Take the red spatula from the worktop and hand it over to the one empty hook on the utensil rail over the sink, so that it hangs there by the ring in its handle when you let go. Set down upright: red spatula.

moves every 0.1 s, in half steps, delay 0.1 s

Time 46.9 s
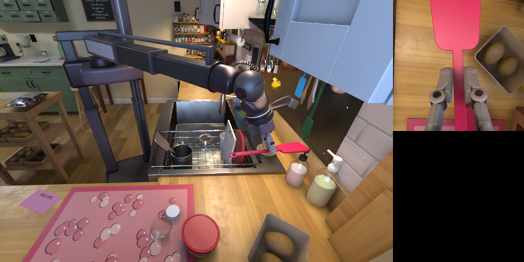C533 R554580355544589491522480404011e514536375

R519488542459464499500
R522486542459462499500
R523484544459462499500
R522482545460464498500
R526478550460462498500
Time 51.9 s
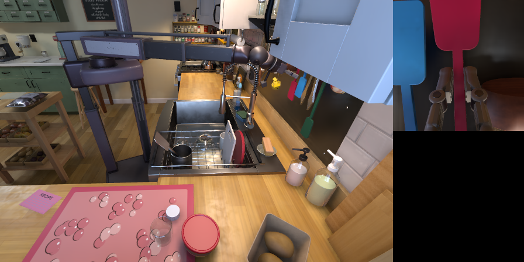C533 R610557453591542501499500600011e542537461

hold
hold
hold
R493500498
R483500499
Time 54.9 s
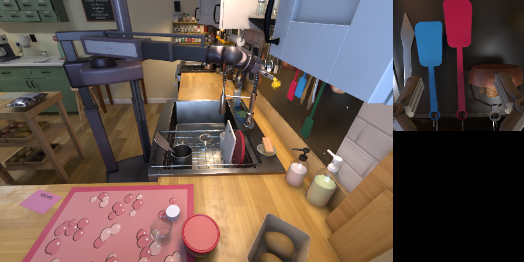C533 R582557452591542501499500600070e515537462

hold
hold
hold
hold
hold
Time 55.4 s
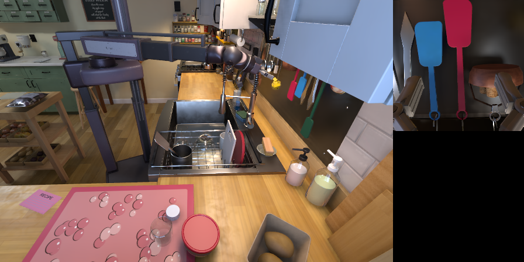C533 R582557452591542501499500600070e515537462

done
